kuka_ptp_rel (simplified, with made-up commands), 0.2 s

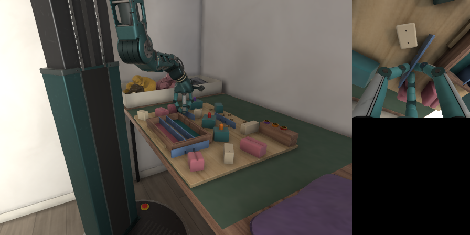R joints -96 2 79 -29 -51 -131, 86 362 39, 0 1 -100, -51 -86 0, 11, tips 0 -12 153, 12 7 153, -13 7 153. Torso joints 809. Base. Camera 488 -470 374, -44 82 -37, 89 46 -2

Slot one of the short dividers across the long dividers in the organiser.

GRIP(0.0)
SET_thumb({thumb_x 0.0, thumb_y 3.1, thumb_z 0.1})
SET_index({index_x -3.1, index_y -2.2, index_z 0.2})
SET_middle({middle_x 3.2, middle_y -2.3, middle_z 0.1})
